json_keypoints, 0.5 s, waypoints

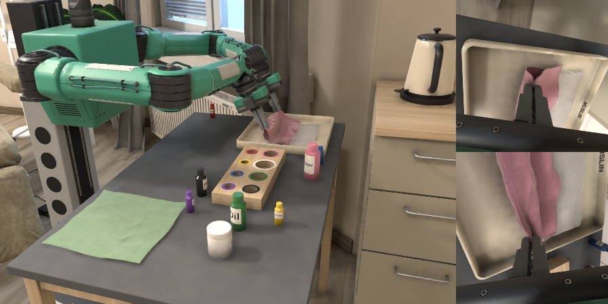R 622 98 871, 42 0 -91, 91 1 42, 3. L 622 302 867, 42 0 -91, 91 0 42, 2. Base. Camera 917 -1161 1355, -29 87 -41, 95 30 -4
{"right": {"points": [571.6, 97.4, 980.0, 611.9, 97.6, 866.4, 632.8, 97.9, 876.2]}, "left": {"points": [571.6, 302.5, 975.6, 631.8, 302.0, 871.2, 611.7, 302.0, 861.9]}, "base": [0.0, 0.0, 0.000]}

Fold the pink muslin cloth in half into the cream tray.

{"right": {"points": [553.3, 97.1, 959.6, 593.3, 97.1, 845.8, 615.6, 97.1, 856.3]}, "left": {"points": [554.7, 302.4, 959.3, 614.1, 302.3, 854.5, 594.4, 302.3, 845.6]}, "base": [-0.3, 0.2, 0.000]}
